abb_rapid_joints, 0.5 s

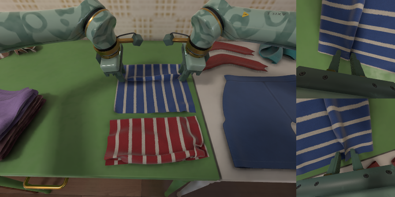R joints 119 32 -99 93 -118 87 -53, 638 -126 829, 25 10 -96, 97 -1 25, 26. L joints 118 28 -98 93 -119 88 -50, 632 96 830, 25 -11 -96, -97 -2 -25, 26. Torso joints 135. Base. Head 0 50. Camera 245 0 1159, 64 0 -77, 0 -100 0
T_ROB_R: MoveAbsJ [118.7,31.9,-99.1,93.0,-117.8,87.0,-53.5], vmax, fine, tool0;
T_ROB_R: g_MoveTo 26.4;
T_ROB_L: MoveAbsJ [117.9,28.5,-97.5,93.0,-119.5,87.8,-49.8], vmax, fine, tool0;
T_ROB_L: g_MoveTo 26.3;
Set_torso [135.5];
Set_base [0.0,0.0,0.0];
Set_head [0.0,50.0];

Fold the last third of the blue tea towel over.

T_ROB_R: MoveAbsJ [121.0,25.0,-99.3,75.8,-109.3,94.3,-68.4], vmax, fine, tool0;
T_ROB_R: g_MoveTo 36.3;
T_ROB_L: MoveAbsJ [120.3,22.3,-97.5,76.5,-110.8,94.4,-64.6], vmax, fine, tool0;
T_ROB_L: g_MoveTo 36.2;
Set_base [0.0,-0.2,0.0];
